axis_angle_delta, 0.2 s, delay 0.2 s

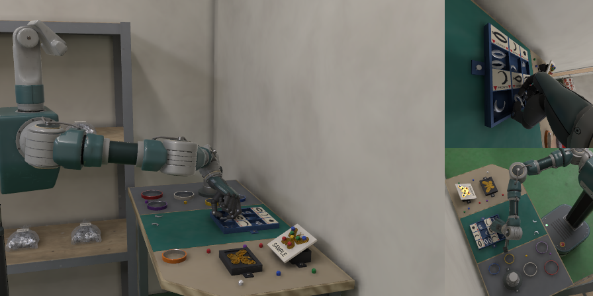R 597 -153 14, -33 -24 -91, 60 -80 0, 6, tips 18 32 106, 18 61 108, 6 44 67, -10 42 61, -22 41 55. Base. Camera -127 -1411 573, 48 85 -22, 87 -49 1

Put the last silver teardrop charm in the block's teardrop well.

position: -0.1 0.0 0.1; rotation: 0.73 -0.09 0.68 0.7; gripper: 0.8; thumb: 0.0 -0.2 0.0; index: 0.0 0.2 0.0; middle: 0.0 0.0 -0.1; ring: 0.0 0.0 0.0; little: 0.0 0.0 0.0
base: 0.0 0.0 0.0
